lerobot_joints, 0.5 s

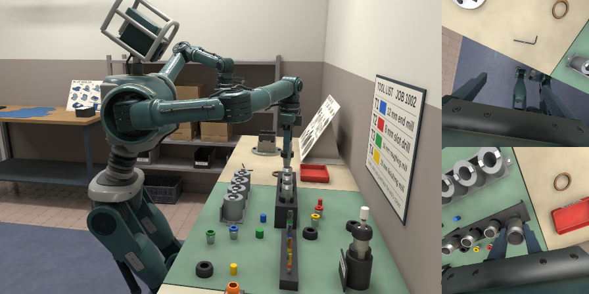R joints 97 16 -88 68 -85 96 -105, 549 -71 181, 0 0 -100, 38 93 0, 32. L joints -27 127 42 126 122 -79 54, 341 240 231, 0 0 -100, 0 -100 0, 110. Torso joints 395. Base. Camera 286 -1251 512, 2 96 -27, 100 -3 0
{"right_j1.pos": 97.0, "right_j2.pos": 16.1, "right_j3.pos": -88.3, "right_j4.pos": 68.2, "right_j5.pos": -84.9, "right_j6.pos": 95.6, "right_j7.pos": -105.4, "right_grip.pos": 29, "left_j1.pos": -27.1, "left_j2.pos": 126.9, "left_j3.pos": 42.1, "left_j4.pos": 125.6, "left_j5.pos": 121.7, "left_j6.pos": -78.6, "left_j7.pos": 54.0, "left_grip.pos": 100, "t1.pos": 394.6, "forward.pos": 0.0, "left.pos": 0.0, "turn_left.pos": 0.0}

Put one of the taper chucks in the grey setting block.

{"right_j1.pos": 101.6, "right_j2.pos": 21.3, "right_j3.pos": -86.6, "right_j4.pos": 88.3, "right_j5.pos": -79.0, "right_j6.pos": 97.7, "right_j7.pos": -76.6, "right_grip.pos": 0, "left_j1.pos": -27.1, "left_j2.pos": 126.8, "left_j3.pos": 42.0, "left_j4.pos": 125.7, "left_j5.pos": 121.6, "left_j6.pos": -78.6, "left_j7.pos": 54.1, "left_grip.pos": 100, "t1.pos": 394.8, "forward.pos": -0.2, "left.pos": -0.1, "turn_left.pos": 0.0}
